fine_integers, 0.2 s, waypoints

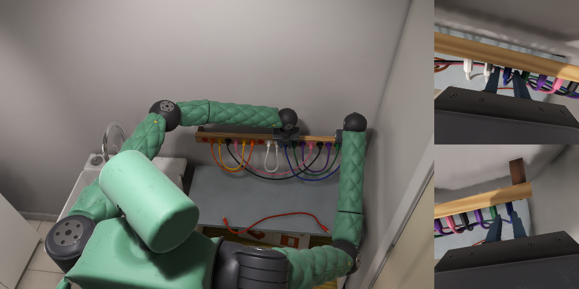R 875 -507 297, 30 2 -95, 7 -100 0, 22. L 870 -250 276, 18 1 -98, 7 -100 0, 28. Camera -262 -316 1534, 64 22 -73, 21 -97 -11
87491,-50719,29734,-30902,-1009,-4776,2184,86966,-24973,27561,-31213,-1041,-2890,2780

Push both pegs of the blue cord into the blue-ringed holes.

86415,-48869,29546,-31059,-1031,-4232,2181,86962,-24973,27571,-31213,-1050,-2880,2780
